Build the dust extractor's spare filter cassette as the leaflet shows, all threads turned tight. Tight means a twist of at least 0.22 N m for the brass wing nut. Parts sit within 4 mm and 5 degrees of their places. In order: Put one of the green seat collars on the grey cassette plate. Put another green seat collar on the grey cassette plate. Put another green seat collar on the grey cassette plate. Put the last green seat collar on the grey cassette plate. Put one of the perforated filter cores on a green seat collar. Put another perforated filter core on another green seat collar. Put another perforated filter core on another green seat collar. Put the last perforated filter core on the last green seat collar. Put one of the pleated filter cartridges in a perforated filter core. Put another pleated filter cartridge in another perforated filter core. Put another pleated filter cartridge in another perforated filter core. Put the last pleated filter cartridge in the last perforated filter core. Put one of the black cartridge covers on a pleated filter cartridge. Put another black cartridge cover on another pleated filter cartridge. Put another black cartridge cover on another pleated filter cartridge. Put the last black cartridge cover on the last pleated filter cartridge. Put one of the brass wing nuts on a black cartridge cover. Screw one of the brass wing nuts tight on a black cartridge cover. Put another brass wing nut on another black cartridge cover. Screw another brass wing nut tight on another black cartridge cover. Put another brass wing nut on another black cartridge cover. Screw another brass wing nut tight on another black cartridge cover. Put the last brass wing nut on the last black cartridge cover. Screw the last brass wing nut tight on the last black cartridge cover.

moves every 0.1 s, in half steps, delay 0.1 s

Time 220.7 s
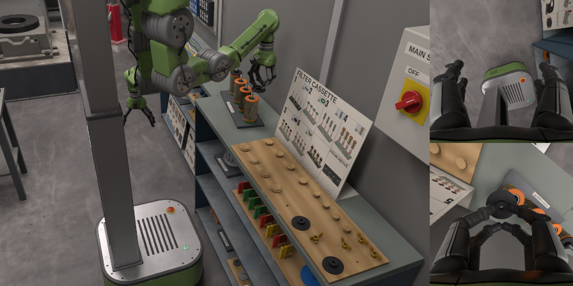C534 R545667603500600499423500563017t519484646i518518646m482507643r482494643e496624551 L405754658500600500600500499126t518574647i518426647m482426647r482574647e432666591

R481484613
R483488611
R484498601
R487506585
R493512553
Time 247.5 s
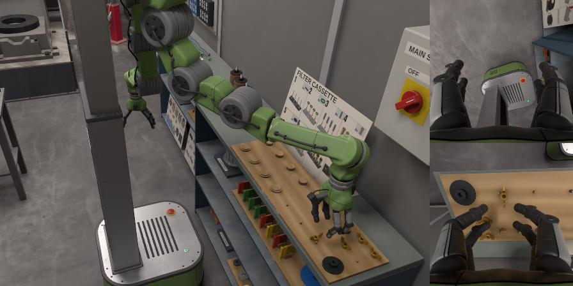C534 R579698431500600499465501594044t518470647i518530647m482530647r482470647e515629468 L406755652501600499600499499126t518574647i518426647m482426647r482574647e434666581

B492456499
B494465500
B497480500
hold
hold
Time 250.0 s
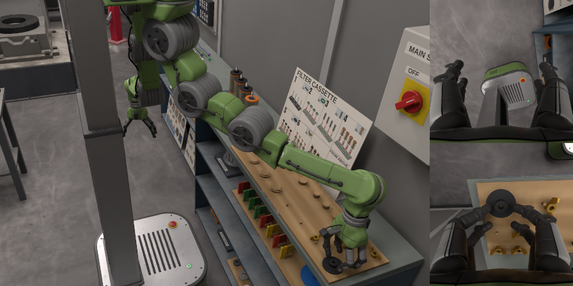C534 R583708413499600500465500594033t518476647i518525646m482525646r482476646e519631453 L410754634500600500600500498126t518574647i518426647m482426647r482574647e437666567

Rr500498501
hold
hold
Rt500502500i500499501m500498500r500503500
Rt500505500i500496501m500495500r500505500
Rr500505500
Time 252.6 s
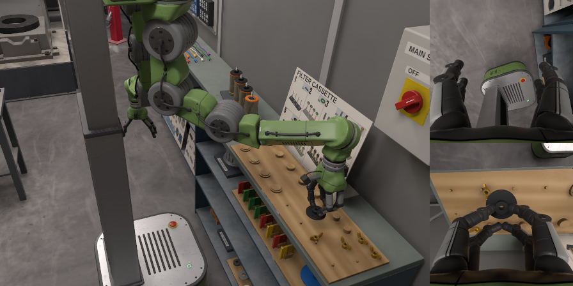C534 R574691451501600499465501594019t518483646i518518646m482507643r482494643e500638477 L410754634500600500600500498126t518574647i518426647m482426647r482574647e437666567

R473480612e466496538 Le500500500
R473482612
R475482612
R475482612
R475482614
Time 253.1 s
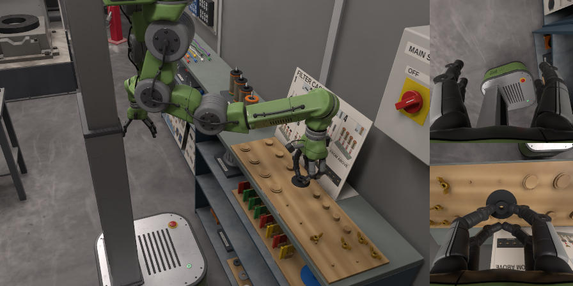C534 R568685480501600499465501594019t518483646i518518646m482507643r482494643e492638486 L410754634500600500600500498126t518574647i518426647m482426647r482574647e437666567

R475480612
R473480612
R473482612
R475482612
R475482612
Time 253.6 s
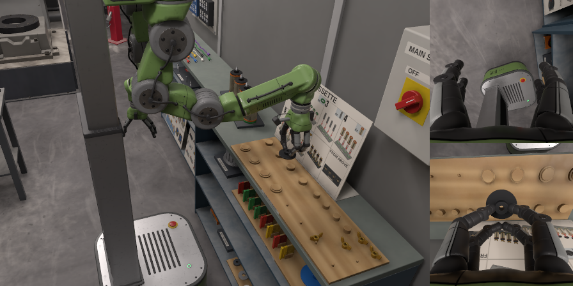C534 R562681506500600499466501594019t518483646i518518646m482507643r482494643e489638492 L410754634500600500600500498126t518574647i518426647m482426647r482574647e437666567

R475482612
R475482612
R475480612
R475480610e517486543
R475480610e517484545
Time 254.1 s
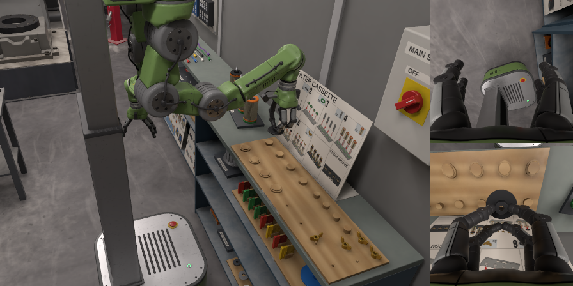C534 R556676539500600499465501594019t518483646i518518646m482507643r482494643e492635503 L410754634500600500600500498126t518574647i518426647m482426647r482574647e437665567

R475480610e517484551
R475482610e516484555
R475480610
R475480610
R477480608
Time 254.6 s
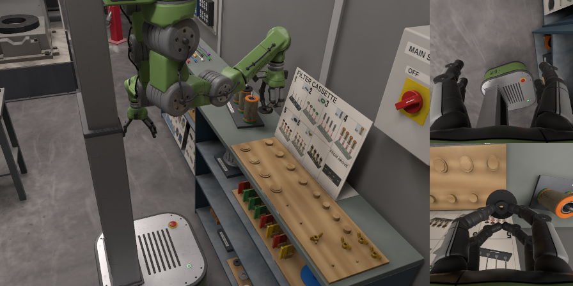C534 R550672564500600499465501594019t518483646i518518646m482507643r482494643e496631515 L410754634500600500600500498126t518574647i518426647m482426647r482574647e437666567

R478482598
R481484581
R486488557
R492492533
R497496512
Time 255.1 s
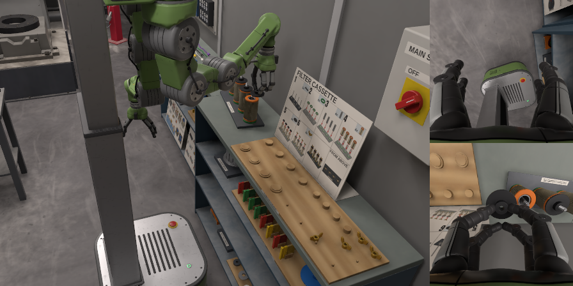C534 R545668589500600499465501594019t518483646i518518646m482507643r482494643e500626531 L410754634500600500600500498126t518574647i518426647m482426647r482574647e437666567

hold
hold
hold
hold
hold
R500500496
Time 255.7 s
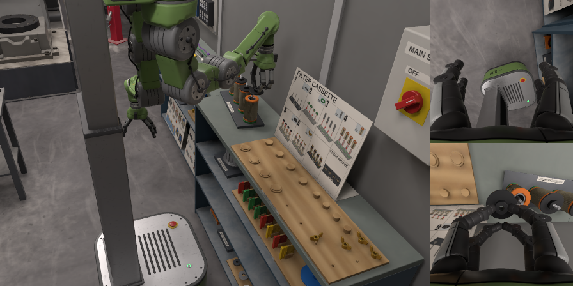C534 R545668590500600500465500594019t518483646i518518646m482507643r482494643e500626531 L410754634500600500600500498126t518574647i518426647m482426647r482574647e437666567

R500500494
hold
hold
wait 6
R495498516
R488500537
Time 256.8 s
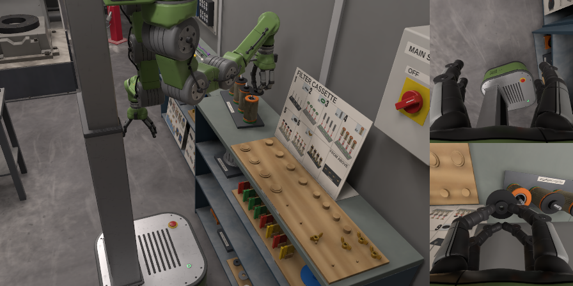C534 R545668591500600500465500594019t518483646i518518646m482507643r482494643e500626532 L410754634500600500600500498126t518574647i518426647m482426647r482574647e437666567

R485506551
R485512553
R490516535
R495520512
R498524498
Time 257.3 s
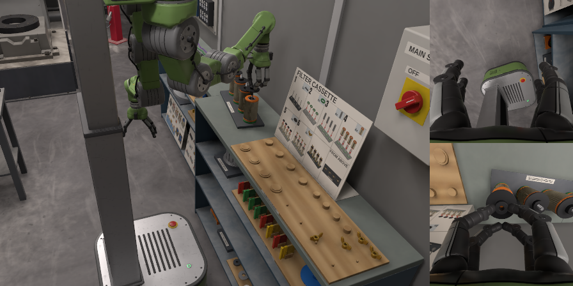C534 R542672601500600499465501594019t518483646i518518646m482507643r482494643e501626539 L410754634500600500600500498126t518574647i518426647m482426647r482574647e437666567

R498528496
R500534496
R500536498
R500524498
R498508498
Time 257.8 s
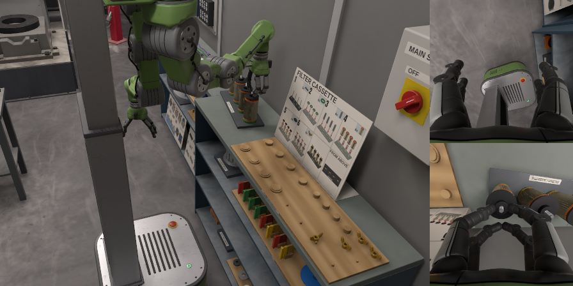C534 R542680601500600499465501594019t518483647i518518646m482507643r482494643e500629538 L410754634500600500600500498126t518574647i518426647m482426647r482574647e437666567

hold
hold
hold
hold
R500500498t500505499i500493498m500499500r500501500
Rt500501500i500499500m500499500r500501500
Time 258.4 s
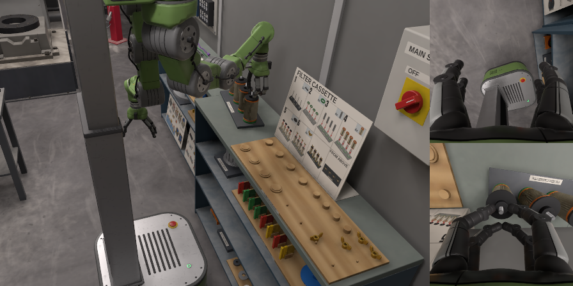C534 R542680601500600500465500594019t518483647i518518646m482507643r482494643e500630538 L410754634500600500600500498126t518574647i518426647m482426647r482574647e437666567

Rt500499500i500501500m500501500r500499500
R498500496t500499500i500502500m500502500r500498500
Rt500498500i500502500m500503500r500497500
R498496498t500497500i500503500m500503500r500497500
R500478498t500492500i500508500m500512502r500488502
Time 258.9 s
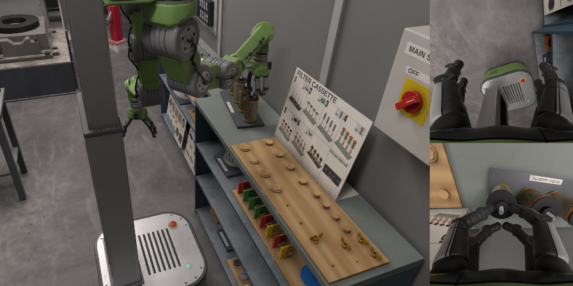C534 R542680601500600500465500594023t518481647i518520647m482509643r482492643e500630538 L410754634500600500600500498126t518574647i518426647m482426647r482574647e437666567

R500458494t500493499m500513502r500486502
R503444478t500497500i500503500m500512503r500487503
R507446453
R513466421t500501500i500498500r500496501
R518490397i500499500m500502500
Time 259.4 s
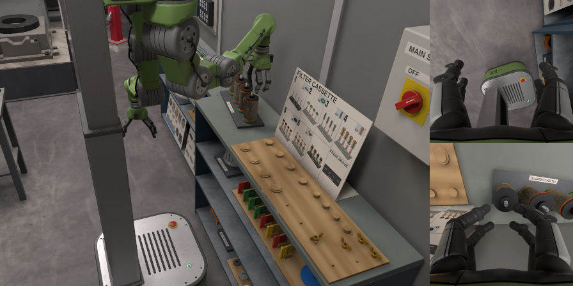C534 R543670595500600500465500594036t518474647i518526647m482524647r482476646e500628532 L410754634500600500600500498126t518574647i518426647m482426647r482574647e437666567

R519508385498498502500
R519518385496498502500r500499500e483508429 Le500500502
R519522387e480502431 Le500500502
R519522387e480508435
R521522384496500500500e480514439
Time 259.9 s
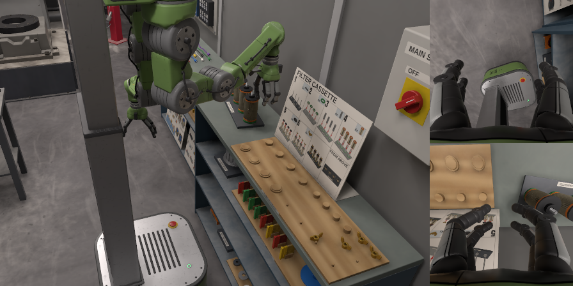C534 R548672569500600500465500593035t518475647i518526647m482525647r482475646e496631517 L410754634500600500600500498126t518574647i518426647m482426647r482574647e437666567

R519522385e480510443 Le500498502
R519522385496500502500
R519524385496500502500
R521522384496498500500
R519522385496498500500
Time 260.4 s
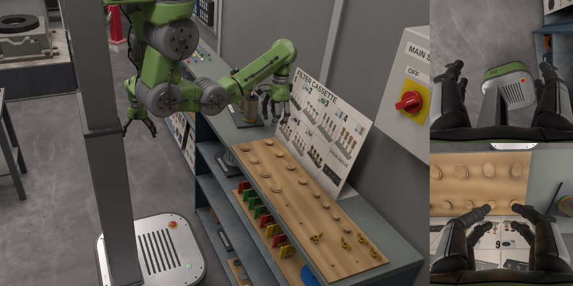C534 R553677540499600499464501593035t518475647i518526647m482525647r482475646e490634502 L410754634500600500600500498126t518574647i518426647m482426647r482574647e437665567

R519522385496500500500
R519522385496500500500
R519522387496500500500
R519522387
R519522387496500502500
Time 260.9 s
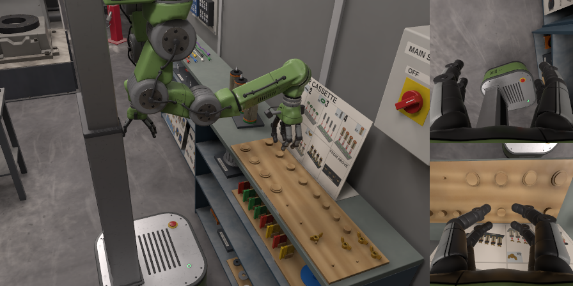C534 R559683508498600497464502593035t518475647i518526647m482525647r482475646e487637491 L410754634500600500600500498126t518574647i518426647m482426647r482574647e437665567

R519522387
R519522387496498500500
R519522387e511498477 Le500502500
R519522385496500500500
R517520387496500500500
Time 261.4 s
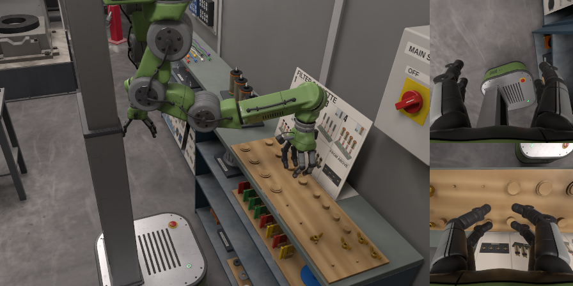C534 R564689479497600495463503593035t518475647i518526647m482525647r482475646e490637485 L410754634500600500600500498126t518574647i518426647m482426647r482574647e437665567

R519520387
R519520387496500498500
R519520387
R519520389496498500500
R516518399
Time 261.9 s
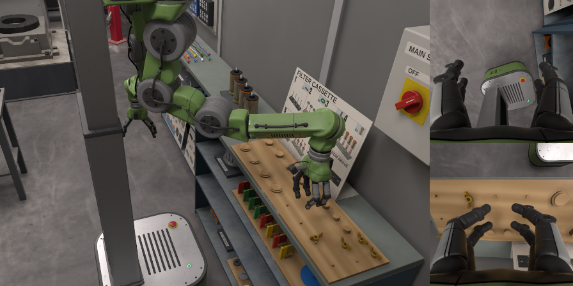C534 R569695450497600494463505593035t518475647i518526647m482525647r482475646e499637476 L410754634500600500600500498126t518574647i518426647m482426647r482574647e437665567

R513514417
R508510441
R506504464
R501502484
hold
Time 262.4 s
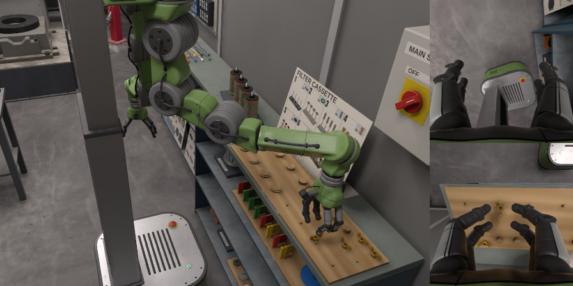C534 R572698434496600493462505592035t518475647i518526647m482525647r482475646e504636470 L410754634500600500600500498126t518574647i518426647m482426647r482574647e437665567

hold
hold
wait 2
R498498502
hold
R498498502
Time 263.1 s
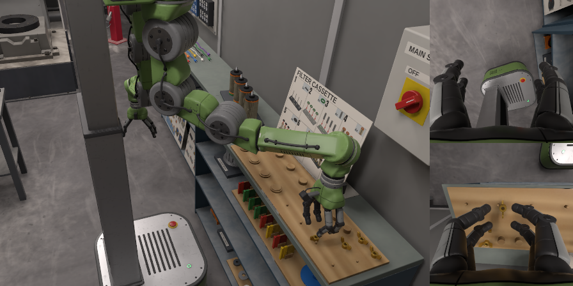C534 R572698434497600492462506592035t518475647i518526647m482525647r482475646e503637470 L410754634500600500600500498126t518574647i518426647m482426647r482574647e437665567

hold
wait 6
R498512500t500505500i500495500m500495500r500504500
R498526500t500511500i500489500m500490500r500510500
R498536502t500503499i500496499m500496499r500503499
R498538500t500506498i500490497m500491497r500509497
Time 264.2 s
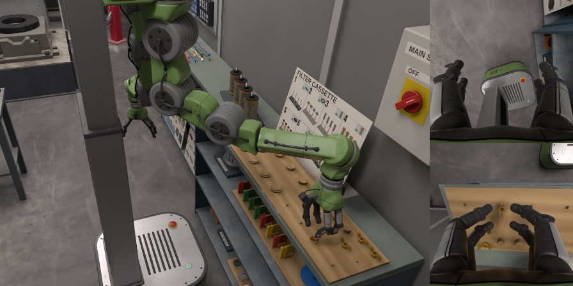C534 R572702434496600492462506592021t518482647i518519647m482520647r482480646e504638470 L410754634500600500600500498126t518574647i518426647m482426647r482574647e437665567

R498532500t500503500i500496500m500497500r500503500
R498522500t500503501
Rt500501501m500499502r500501502
R498502500t500501500i500497500m500498500r500502500
Rt500506498i500491497m500492497r500508497
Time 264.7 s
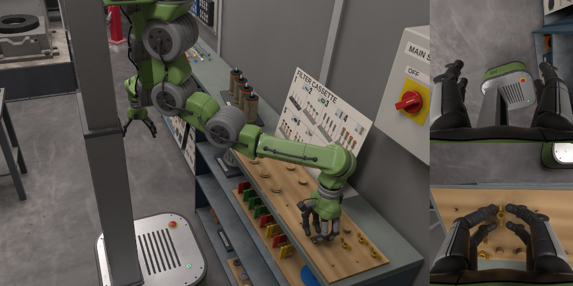C534 R572708434496600492462506592014t518485647i518515647m482516647r482484646e504640470 L410754634500600500600500498126t518574647i518426647m482426647r482574647e437665567

Rt500501500i500501500m500499500r500501500
Rt500501501i500499501m500499501r500500501
Rt500502501i500498502m500499502r500501502
Rt500504501m500496501r500503501
Rt500505500i500494500m500495500r500505500
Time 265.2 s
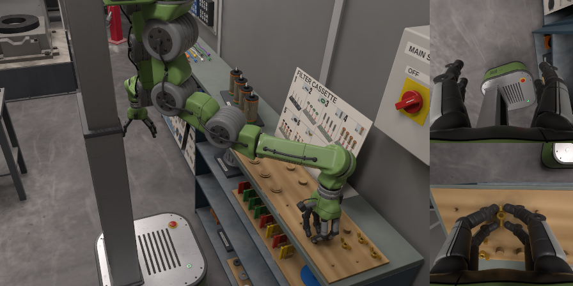C534 R572708434497600492462506592004t518490647i518510647m482511647r482488647e503640470 L410754634500600500600500498126t518574647i518426647m482426647r482574647e437665567

Rt500505500i500494500m500494500r500505500
Rt500501500i500498500m500495500r500505500
Rt500503498i500495497m500496498r500503498
Rt500508496i500488494m500490495r500509495
Rt500513494i500483491m500485491r500515492
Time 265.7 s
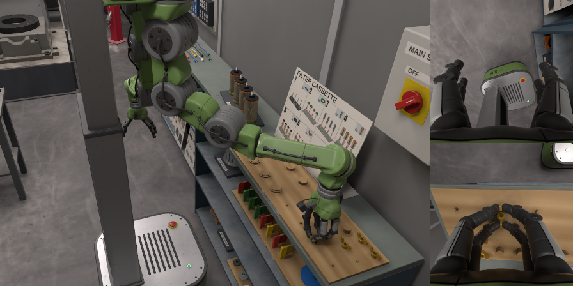C534 R572708434496600492462506592000t518491647i518507647m482507647r482491647e503640470 L410754634500600500600500498126t518574647i518426647m482426647r482574647e437665567

Rt500513494i500482491m500484492r500517492
R498494500
R498478500
R498460502
R497450514
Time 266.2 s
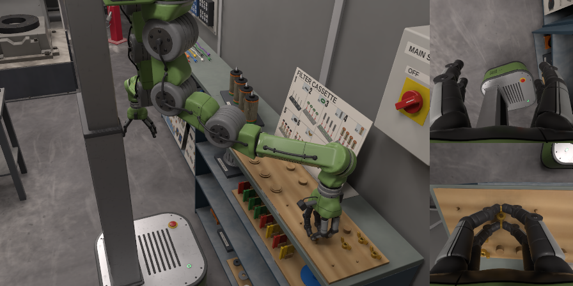C534 R572704434497600492462506592000t518493647i518507647m482507646r482492646e503639470 L410754634500600500600500498126t518574647i518426647m482426647r482574647e437665567

R496448528500498500500
R492452557500494500500
R489456583500490500500
R486460599502486502500
R487460605502482502500
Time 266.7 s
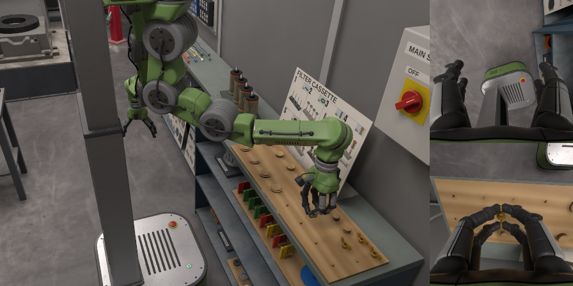C534 R570693447498600492457507590000t518493647i518507647m482507646r482492646e499638475 L410754634500600500600500498126t518574647i518426647m482426647r482574647e437665567

R487462607504480502500
R485466607504480502500
R485468605504480504500
R487466607502480504500
R487466607502480502500
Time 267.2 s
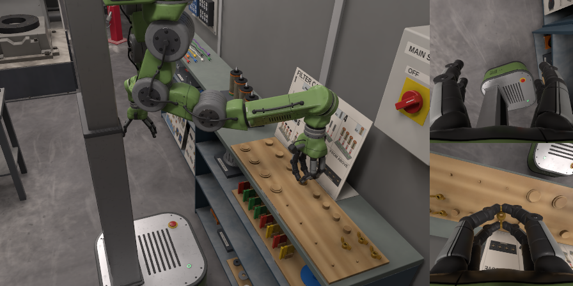C534 R567683477498600493441504581000t518493647i518507647m482507646r482492646e492635485 L410754634500600500600500498126t518574647i518426647m482426647r482574647e437665567

R485468607504478502500
R485470607504478504500e498476526 Le500502500
R487470607504480504500
R487468605502480502500
R487468607502480502500e512488531
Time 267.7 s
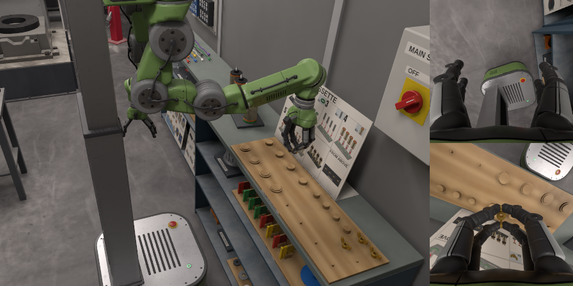C534 R563675505498600494427502568000t518493647i518507647m482507646r482492646e492630492 L410754634500600500600500498126t518574647i518426647m482426647r482574647e437666567

R487470607502482502500
R486470603504482502500
R488472591504486502500
R489476575502492502500
R491484553
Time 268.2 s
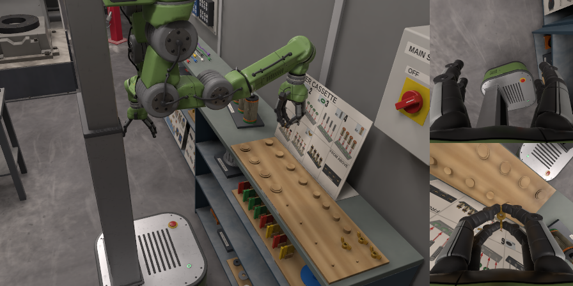C534 R560668530497600494419501558000t518493647i518507647m482507646r482492646e496626501 L410754634500600500600500498126t518574647i518426647m482426647r482574647e437666567

R494490530502498500500
R497494512
hold
hold
hold
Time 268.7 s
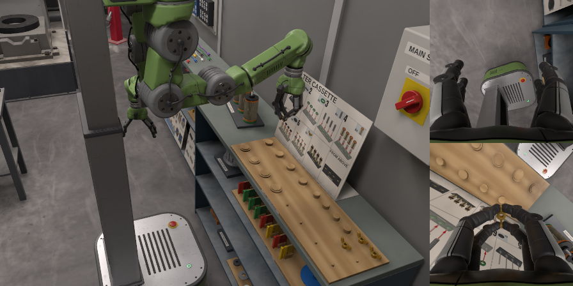C534 R560667535497600495418500557000t518493647i518507647m482507646r482492646e496625503 L410754634500600500600500498126t518574647i518426647m482426647r482574647e437666567

hold
hold
hold
R498500496
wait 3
B500502500
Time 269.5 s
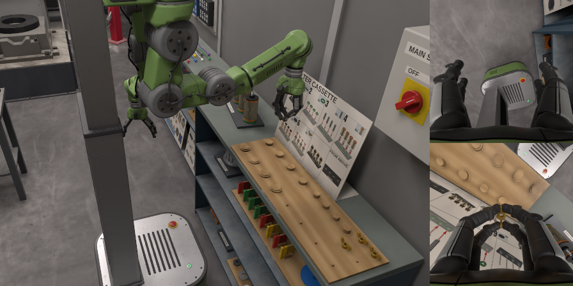C534 R560667534497600495418500557000t518493647i518507647m482507646r482492646e496625503 L410754634500600500600500498126t518574647i518426647m482426647r482574647e437666567

B498507500
R498498500 B497516500
B495525500
B494534500
B492542500
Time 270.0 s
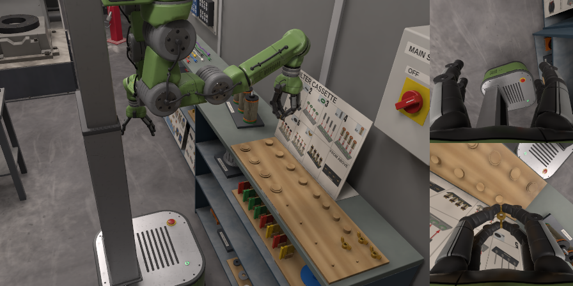C534 R557667538497600496418500557000t518493647i518507647m482507646r482492646e493625508 L407754638500600500600500498126t518574647i518426647m482426647r482574647e434666572

B491548500
B489554500
B488559500
B488562500
B488564500
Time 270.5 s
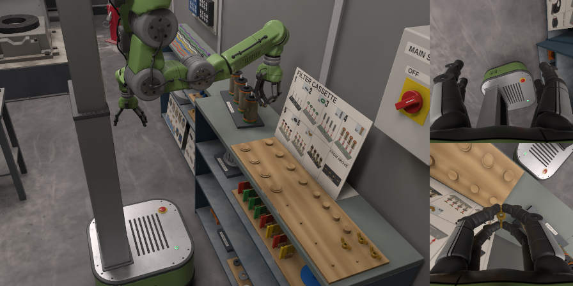C534 R542667564497600495418500557000t518493647i518507647m482507646r482492646e476625536 L391754664500600500600500498126t518574647i518426647m482426647r482574647e417666600

B487565500
B487566500
B488565500
B488563500
B489558500
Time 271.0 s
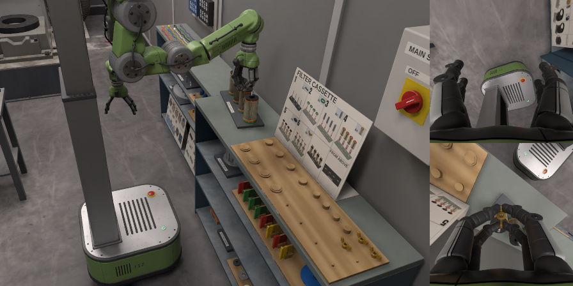C534 R524667594497600495418500557000t518493647i518507647m482507646r482492646e458625565 L374754693500600500600500498126t518574647i518426647m482426647r482574647e399666629

B490553500
B491547500
B492541500
B494533500
B495525500
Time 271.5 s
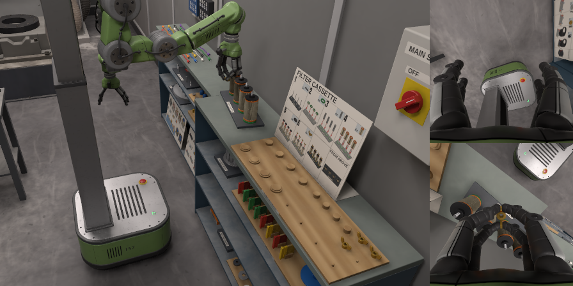C534 R510667616497600495418500557000t518493647i518507647m482507646r482492646e446625585 L360754715500600500600500498126t518574647i518426647m482426647r482574647e387666649

B497516500
hold
hold
hold
R511498511 B500500500
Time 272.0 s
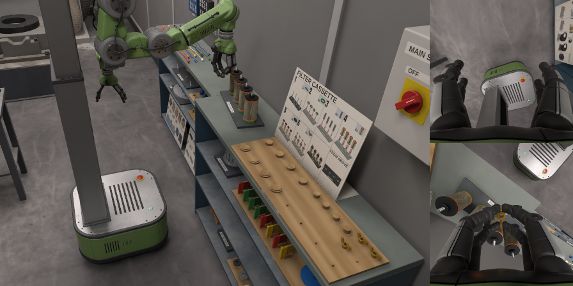C534 R508667620497600495418500557000t518493647i518507647m482507646r482492646e444625589 L358754720500600500600500498126t518574647i518426647m482426647r482574647e385666653

R520496535
R536496558e544484537
R547500573e557478548
R557500583
R561500584
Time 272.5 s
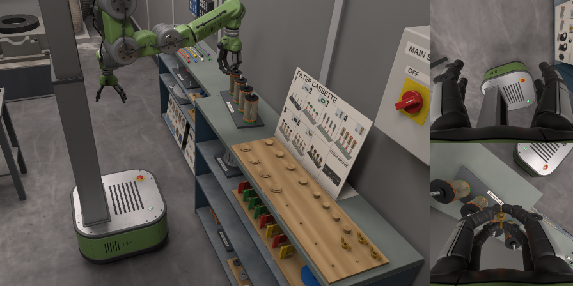C534 R516667633496600494418500557000t518493647i518507647m482507646r482492646e456621599 L357754720500600500600500498126t518574647i518426647m482426647r482574647e385666653

R561498584
R557498583
R551496575
R542496561
R529498542
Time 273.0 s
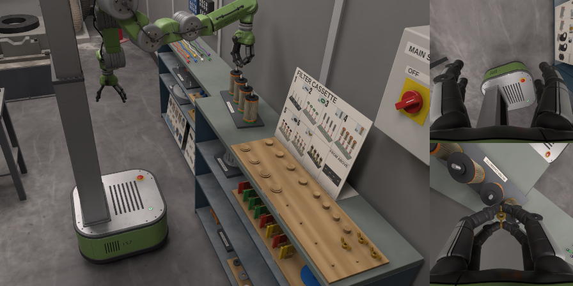C534 R531667654495600494418500557000t518493647i518507647m482507646r482492646e472612614 L358754720500600500600500498126t518574647i518426647m482426647r482574647e385666653

R520500525
R509498509
hold
hold
hold
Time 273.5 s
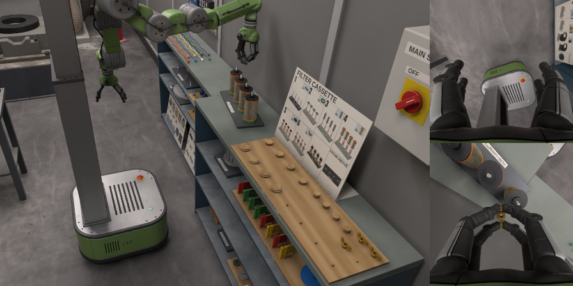C534 R535667659496600495418500557000t518493647i518507647m482507646r482492646e474610617 L357754720500600500600500498126t518574647i518426647m482426647r482574647e385666653

hold
hold
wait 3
R482500503
R466500508
R453508511500502502500
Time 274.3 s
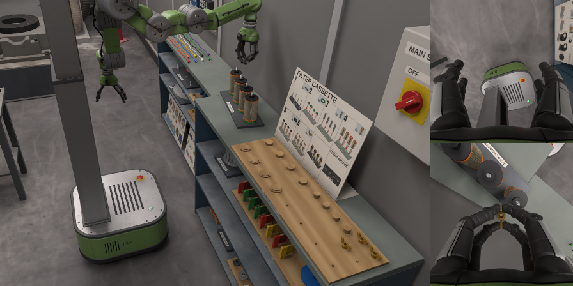C534 R533668660497600495418500557000t518493647i518507647m482507646r482492646e472612617 L358754720500600500600500498126t518574647i518426647m482426647r482574647e385666653

R451512511
R464518506
R484520503
R498520498
R500518498
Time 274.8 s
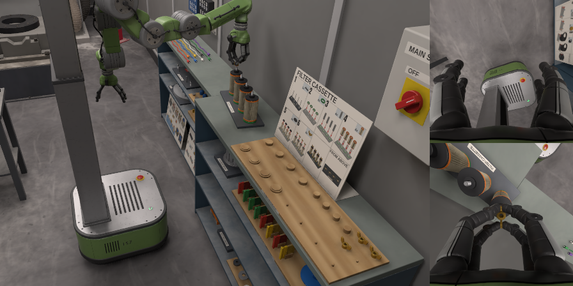C534 R525672662496600495419500558000t518493647i518507647m482507646r482492646e468617617 L357754720500600500600500498126t518574647i518426647m482426647r482574647e385666653

R500516496
R498514496500502500500
R498508496500516500500
R498502498500536500500
R498502498500568500500
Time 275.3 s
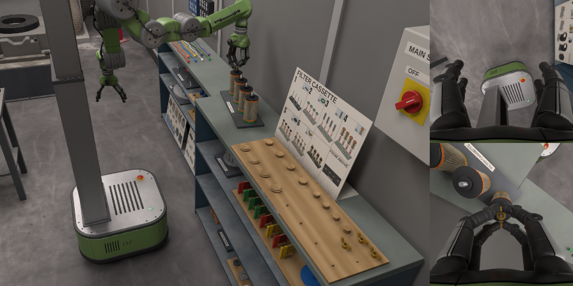C534 R525675662496600495421500561000t518493647i518507647m482507646r482492646e468618617 L358754720500600500600500498126t518574647i518426647m482426647r482574647e385666653

R498502496500596500500
R498502496502610500500
R498502496500610500500
R496502498500598500500
R496500498500580500500
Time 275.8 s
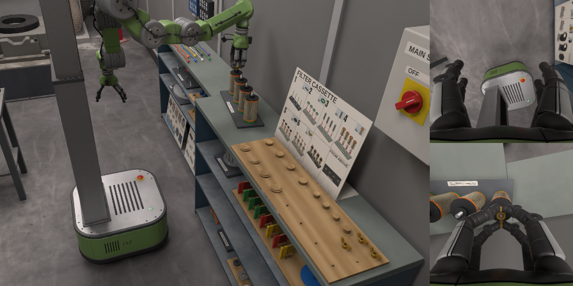C534 R525675662494600500497500600000t518492647i518507647m482507646r482492646e469624615 L358754720500600500600500498126t518574647i518426647m482426647r482574647e385666653

R496494498500548500500
R496490498i500482491r500515493
R496490500502504500500
hold
hold
